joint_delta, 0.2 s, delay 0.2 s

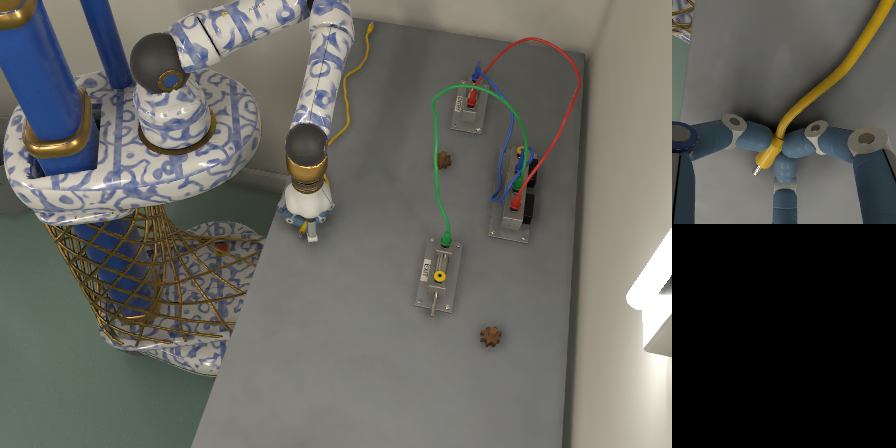R joints -20 75 -80 132 -95 -73 99, 304 -225 -2, -1 0 -100, 87 -49 -1, 5, tips 0 -19 132, 6 3 131, -5 4 131. Torso joints 525. Base. Camera 243 -1046 1174, 8 57 -82, 99 -14 0

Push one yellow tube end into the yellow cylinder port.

R501472464500468481506499t500514491i483490484m516490484 B500500500
